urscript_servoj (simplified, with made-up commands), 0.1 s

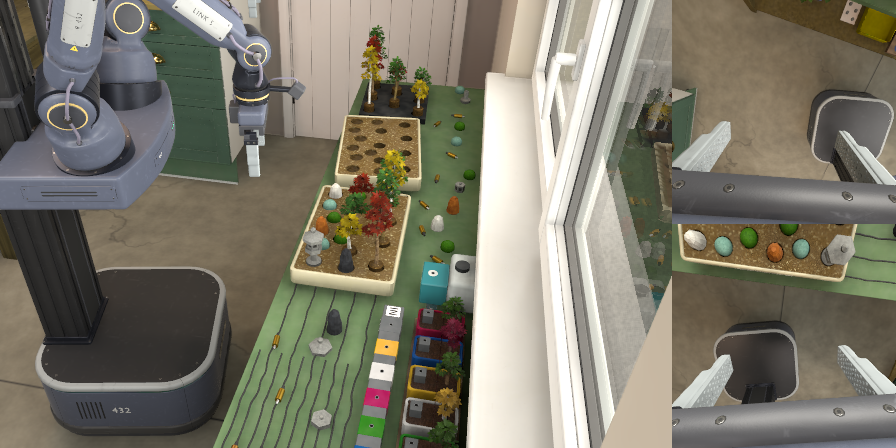R joints -11 24 -6 115 -25 47 24, 402 -191 241, 0 0 -100, 0 -100 0, 110. L joints 31 7 -1 100 -19 64 -26, 348 458 324, 0 0 -100, 0 -100 0, 110. Torso joints 494. Base. Camera 542 -1326 917, 1 80 -60, 100 -1 1
right: servoj([-0.1985, 0.4109, -0.1019, 2.0004, -0.4277, 0.8167, 0.4125])
right: rq_move(0)
left: servoj([0.5457, 0.1196, -0.0241, 1.7373, -0.3244, 1.1118, -0.4499])
left: rq_move(0)
set_torso([0.494])
set_base([0.000, 0.000, 0.0000])

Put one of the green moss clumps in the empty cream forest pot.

right: servoj([-0.2002, 0.4108, -0.1014, 1.9994, -0.4272, 0.8195, 0.4138])
left: servoj([0.5448, 0.1195, -0.0236, 1.7373, -0.3247, 1.1136, -0.4486])
